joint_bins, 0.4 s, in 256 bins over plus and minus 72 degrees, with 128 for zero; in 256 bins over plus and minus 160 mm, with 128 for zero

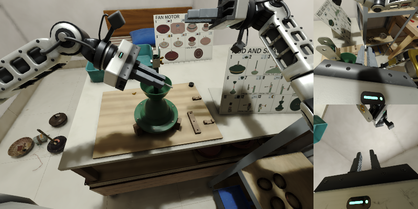R joints 69 21 -41 61 -46 79 143, 540 -20 404, -17 98 -2, -86 -14 49, 24. L joints 56 54 -50 121 -68 54 -46, 379 43 302, 3 -90 -44, -99 5 -16, 9. Torso joints 462. Base. Head 8 49. Camera 117 11 513, 65 10 -75, 15 -99 0

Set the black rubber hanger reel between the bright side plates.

128 128 128 128 128 128 128 55 128 128 128 128 128 128 128 0 128 128 128 138 128 128
